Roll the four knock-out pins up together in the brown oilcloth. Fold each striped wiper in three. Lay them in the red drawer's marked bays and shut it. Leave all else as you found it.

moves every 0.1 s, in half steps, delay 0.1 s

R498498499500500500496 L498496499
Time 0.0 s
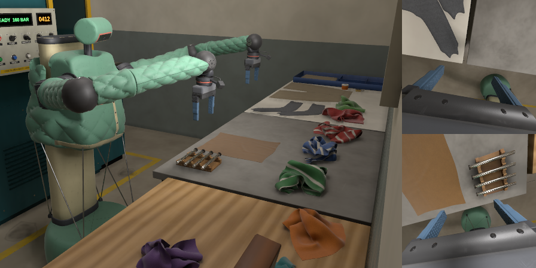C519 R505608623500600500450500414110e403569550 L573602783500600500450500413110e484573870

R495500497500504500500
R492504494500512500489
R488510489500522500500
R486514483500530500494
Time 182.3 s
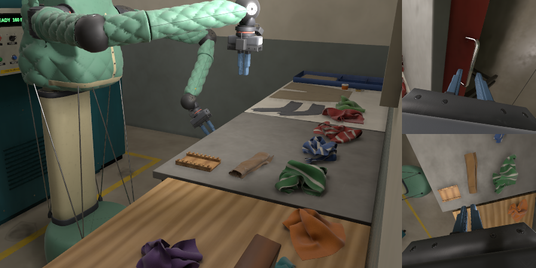C519 R538557584501600500588500453009e415521555 L519663728560574470434567533031e507547844

hold
hold
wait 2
L499498496
hold
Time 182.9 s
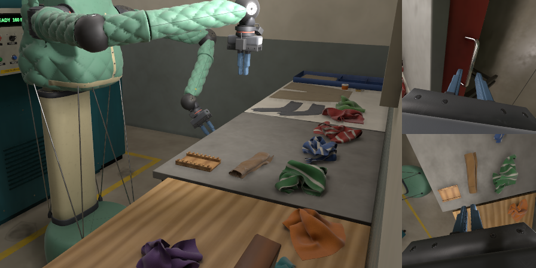C519 R538557584501600500588500453009e415521555 L519663728560574470434567533031e507547844

L497498497
hold
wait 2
L507508496
L516520491
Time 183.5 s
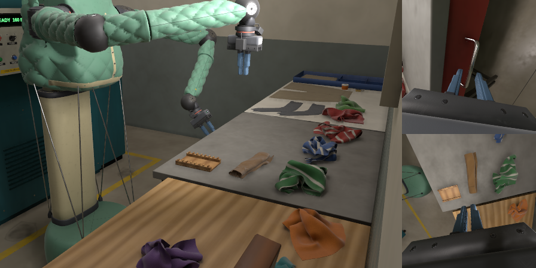C519 R538557584501600500588500453009e415521555 L519664727560574470434567533031e507548843

L519528488e518512469
L519526488e517512468
L520526490e517512468
L518526490
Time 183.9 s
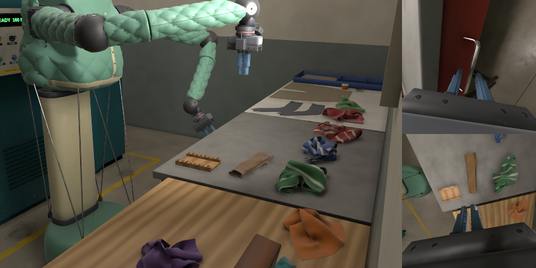C519 R538557584501600500588500453009e415521555 L523670725560574470434567533031e510550838

L509516495
hold
hold
L498496499
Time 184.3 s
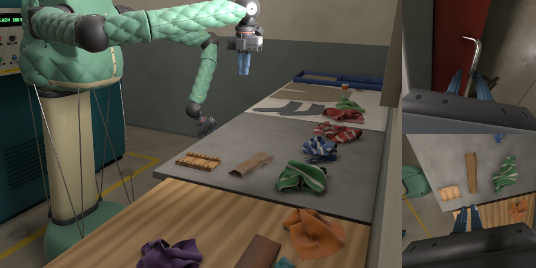C519 R538557584501600500588500453009e415521555 L525673724560574470434567533031e510551836

L498498499500500500470
hold
hold
hold
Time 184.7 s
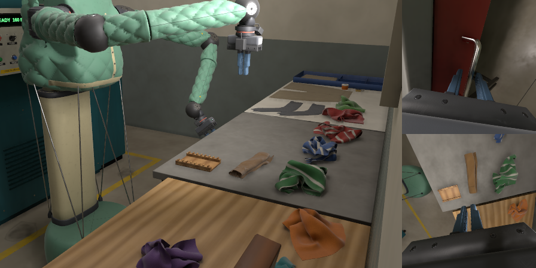C519 R538557584501600500588500453009e415521555 L525673724560574470434567533031e510551836

hold
hold
hold
hold
hold
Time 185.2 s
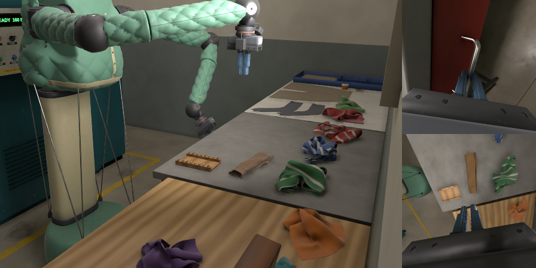C519 R538557584501600500588500453009e415521555 L525673724560574470433567533012e510552836

hold
L498494501
L494494502
L489494504
L485494507
L483494507
L483494507
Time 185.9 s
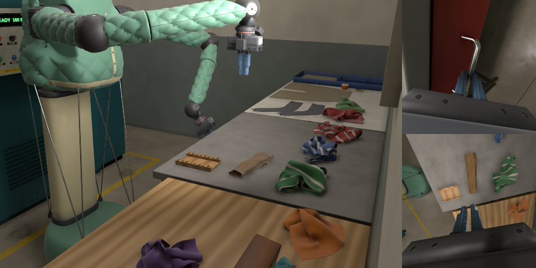C519 R538557584501600500588500453009e415521555 L523673725560574470434567533012e510552837

L485494507
L485494507
L485494507
L485494507
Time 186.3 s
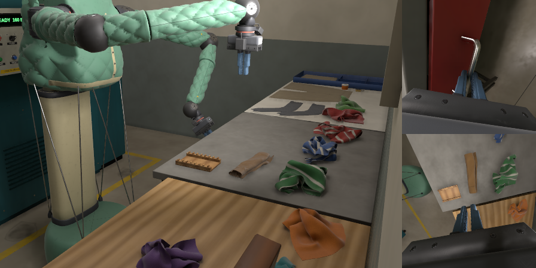C519 R538557584501600500588500453009e415521555 L521673726560574470434567533012e509552838

L485494507
L485494507
L487494506
hold
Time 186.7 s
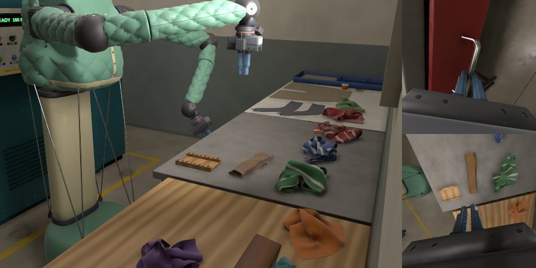C519 R538557584501600500588500453009e415521555 L519673727560574470434567533012e508553839

hold
hold
L490494503
L481494508
L469494514
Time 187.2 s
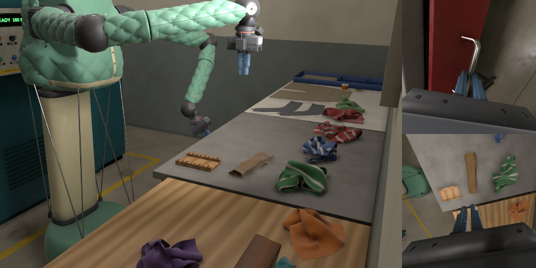C519 R538557584501600500588500453009e415521555 L518673728560574469434567533012e508553839

L458494521
L451494524
L449494524
L447494525
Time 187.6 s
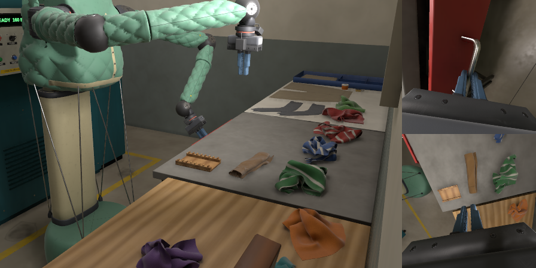C519 R538557584501600500588500453009e415521555 L509673732560574469434567533012e505554844

L449494524
L451494524
L449494524
L449494524
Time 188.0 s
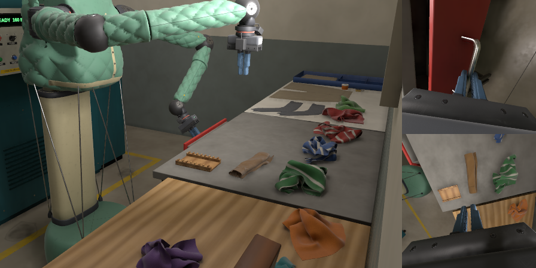C519 R538557584501600500588500453009e415521555 L500673737560574469434568533012e502556847

L449494524
L449494524
L451494524
L451494524
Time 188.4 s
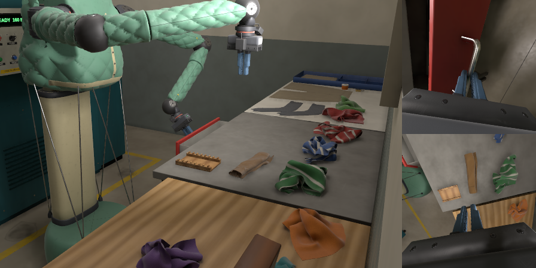C519 R538557584501600500588500453009e415521555 L490673742560574469434568533012e498558851

L449494524
L449494524
L449494524
L451494524
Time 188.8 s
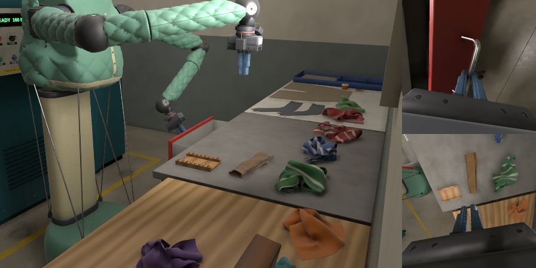C519 R538557584501600500588500453009e415521555 L482673746560574469434568532012e496559853

L451494524
L456494522
L465494517
L480494510
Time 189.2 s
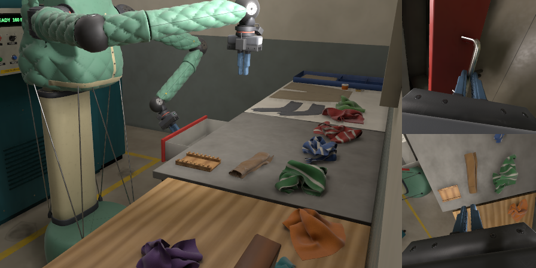C519 R538557584501600500588500453009e415521555 L473673750560574469434568533012e493562856

L489494505
hold
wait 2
L493494504
L487494506e495500506
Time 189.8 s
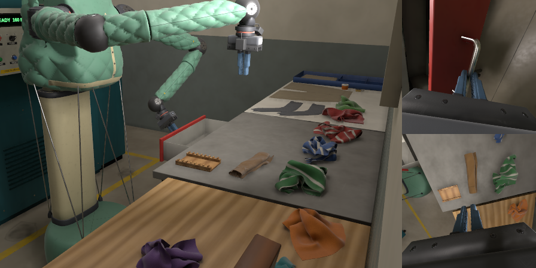C519 R538557584501600500588500453009e415521555 L472673751560574469434567533012e492562856

L486494509e487502512
L486494509e485504513
L486494509
L486494509
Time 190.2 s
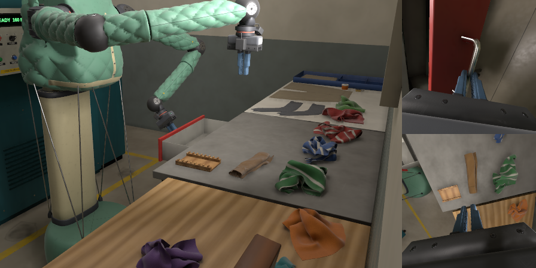C519 R538557584501600500588500453009e415521555 L470673752560574469434567533012e490563858

L485494507
L485494507
L485494507
L486494509
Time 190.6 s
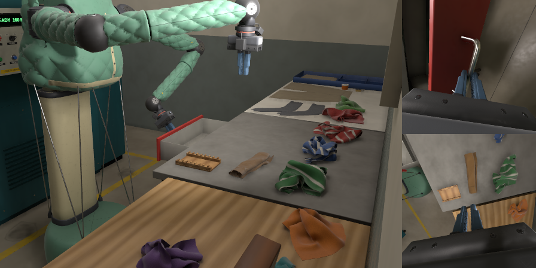C519 R538557584501600500588500453009e415521555 L468673753560574469434567533012e489563859

L486494509
L486494509
L485494507
L486494509
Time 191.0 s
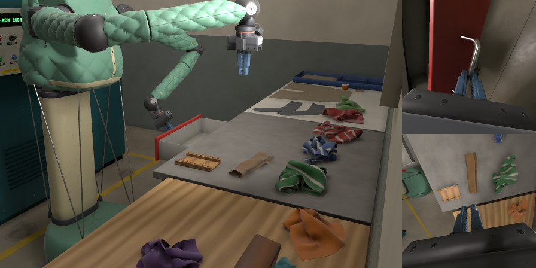C519 R538557584501600500588500453009e415521555 L465673754560574469434567533012e488564859

L486494509
L486494509
L486494509
L486494509
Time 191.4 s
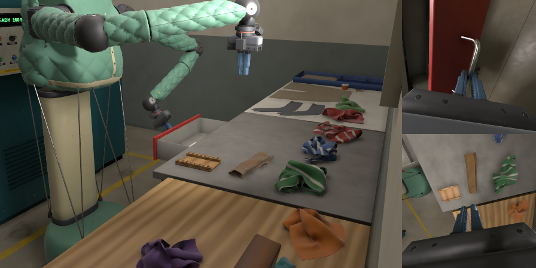C519 R538557584501600500588500453009e415521555 L463673755560574469434567533012e488564860

L485494507
L485494507
L485494507
L485494507
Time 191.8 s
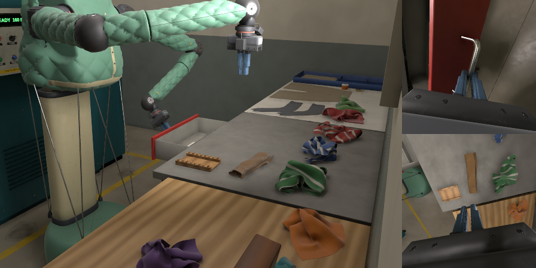C519 R538557584501600500588500453009e415521555 L461673756560574469434567533012e487565860

L486494509
L486494509
L486494509
L486494509
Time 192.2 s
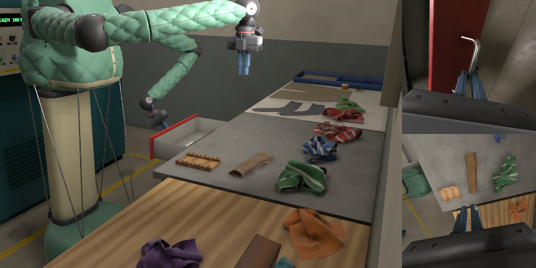C519 R538557584501600500588500453009e415521555 L459673758560574469434567533012e486565861

L485494507e490500509
L486494509e485500513
L486494509
L486494509
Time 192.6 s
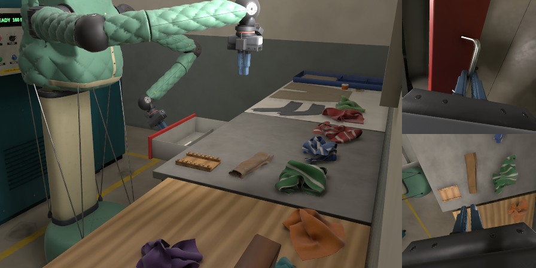C519 R538557584501600500588500453009e415521555 L457673759560574469434567533012e484566862

L485494507
L485494507
L485494507
L486494509
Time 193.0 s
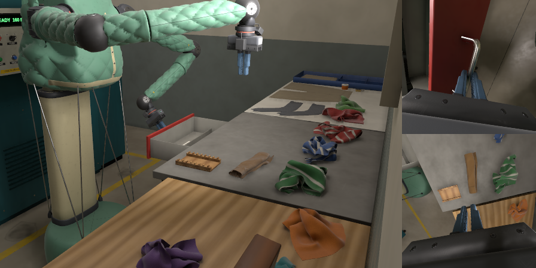C519 R538557584501600500588500453009e415521555 L454673760560574469434567533012e483567863

L486494509
L486494509
L486494509
L486494509
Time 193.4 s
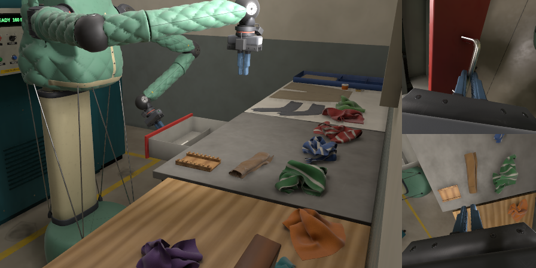C519 R538557584501600500588500453009e415521555 L452673761560574469434567533012e482567863

L486494509
L486494509
L486494509
L486494509
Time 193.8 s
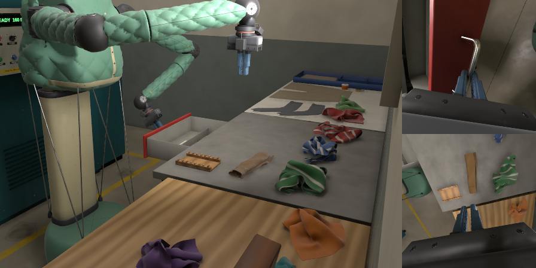C519 R538557584501600500588500453009e415521555 L450673762560574469434567533012e482568864

L486494509
L486494509
hold
hold
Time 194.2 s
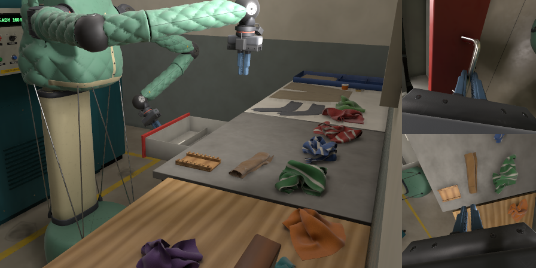C519 R538557584501600500588500453009e415521555 L448673763560574469434567533012e481568864

L497494503
hold
R494498502500500500503
R487502519500502500500
R478508538500504500506
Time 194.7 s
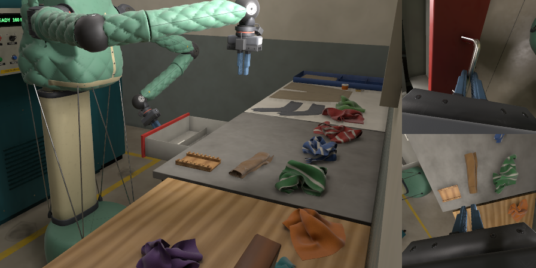C519 R538557585500600500588500453012e415521555 L447673763560574469433567533012e481568864

R468516560500504500500
R459522577500504500505
R456524587500506500500
R456524587500506500505
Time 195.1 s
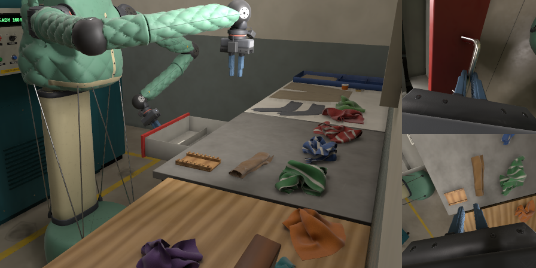C519 R531562600501600500586499449022e413525554 L447673763560574469433567533012e481568864

R456524589500506500500
R456526587501506502506
R455524585502506501500
R456524587502506499505
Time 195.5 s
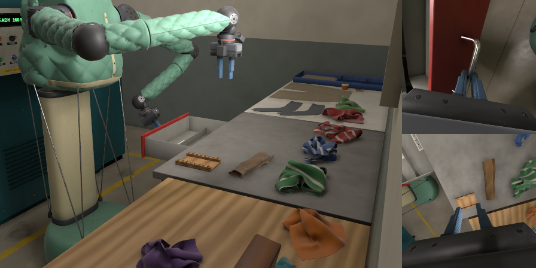C519 R523567616500600499584500446033e414528554 L447673763560574469433567533012e481568864

R456522587500506500500
R459522584500504500505
R464520567501504502500
R473512548
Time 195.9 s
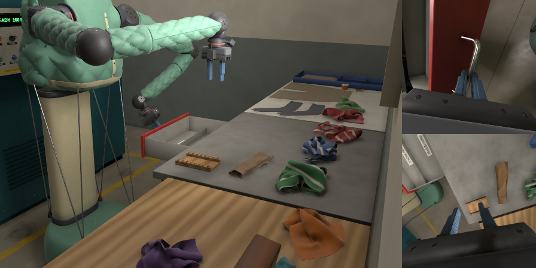C519 R515573633501600499582499443043e416532556 L447673763560574469433567533012e481568864

R480508537502502499500
R480508537502502499500e517548520
R480508537500502500505e519610536
R482508531e519660555
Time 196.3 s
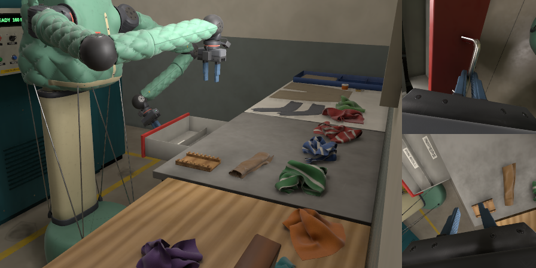C519 R511575643500600500581500441048e419543560 L447673763560574469433567533012e481568864

R484508524500502500500e515654562
R484508522e512622559
R486506521500502500500e513582550
R486506521e510562541
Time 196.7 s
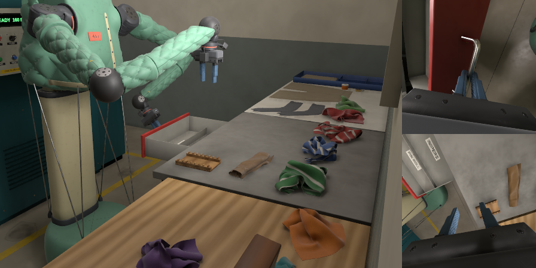C519 R509577648500600500580500440048e420569570 L447673763560574469433567533012e481568864

R491502511e508534525
R495500506
hold
hold
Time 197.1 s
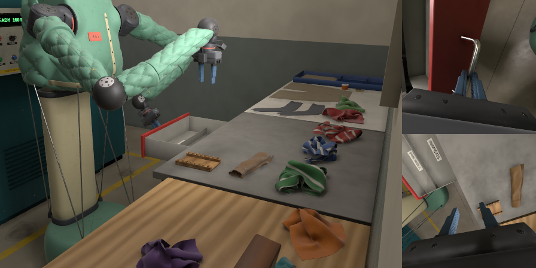C519 R508578650500600500580500440048e421573573 L447673763560574469433567533012e481568864

hold
hold
R496496499
R495496497
R494496495
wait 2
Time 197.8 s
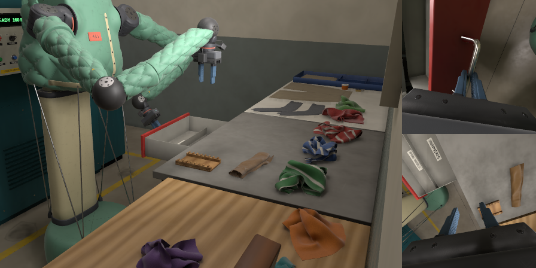C519 R507578649500600500580500440048e421573573 L447673763560574469433567533012e481568864

hold
L504494499
L517494493
L533494484
L549494476
L560494471
